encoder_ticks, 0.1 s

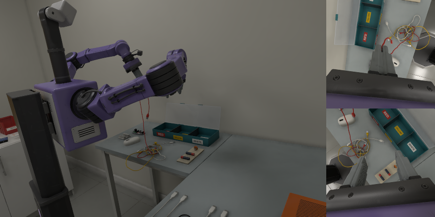R joints 128 63 66 111 102 72 -53, 507 -172 344, 24 52 -82, 95 -29 10, 60. L joints 133 42 72 104 93 84 -43, 502 88 401, 29 -29 -91, -95 -24 -22, 2. Torso joints 762. Base. Camera -226 -1012 573, 59 76 -26, 76 -64 -12
3503,2769,2798,3308,3206,2869,1440,60,3564,2524,2864,3234,3108,3005,1556,2,762,0,0,2048

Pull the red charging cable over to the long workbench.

3503,2798,2804,3407,3182,2770,1619,50,3565,2525,2864,3236,3108,3005,1557,0,762,0,0,2048
